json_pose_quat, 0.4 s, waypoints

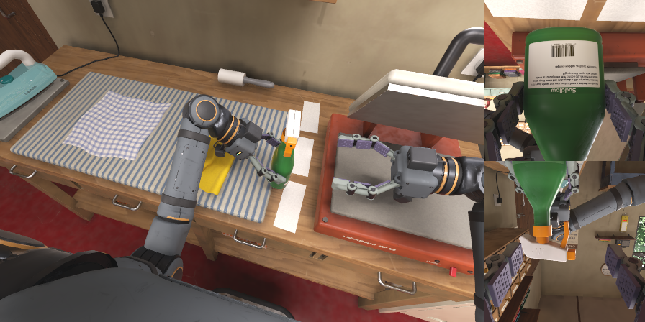R 421 -85 1056, 3 98 -19, -100 3 0, 89. L 464 21 942, 8 -80 -60, 100 9 2, 80. Camera 122 19 1439, 54 16 -83, 29 -96 0
{"right": {"position": [0.421, -0.085, 1.056], "rotation": [0.458, -0.538, 0.552, 0.442], "gripper": 0.089}, "left": {"position": [0.464, 0.021, 0.942], "rotation": [0.337, 0.605, 0.657, -0.298], "gripper": 0.080}}

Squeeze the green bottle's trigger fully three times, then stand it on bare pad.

{"right": {"position": [0.421, -0.084, 1.056], "rotation": [0.458, -0.540, 0.551, 0.442], "gripper": 0.088}, "left": {"position": [0.437, 0.010, 0.942], "rotation": [0.323, 0.629, 0.629, -0.322], "gripper": 0.053}}
